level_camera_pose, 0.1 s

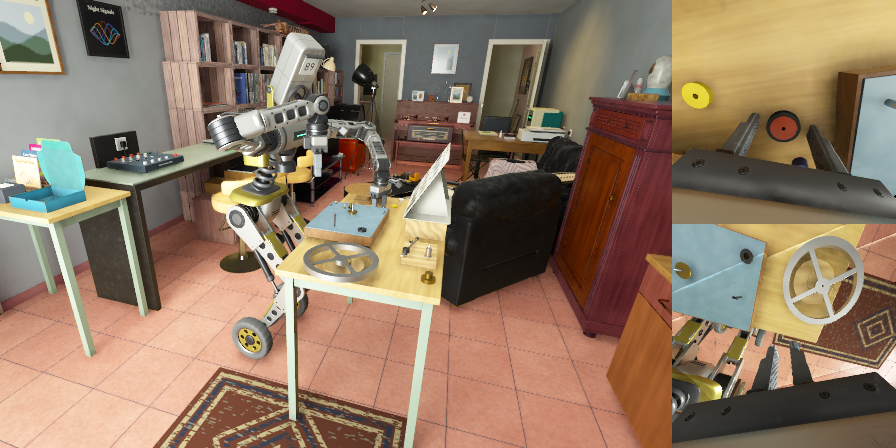R -53 286 1169, 0 100 0, 19 0 -98, 17. L 215 566 1612, -1 100 1, -63 0 -78, 67. Base. Camera 581, 1 37 93, 100 -2 0
R487572542500600500519500402017 L554642653499600501437500422067 B500500500

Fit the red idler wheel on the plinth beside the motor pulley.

L554642653499600501437500422032
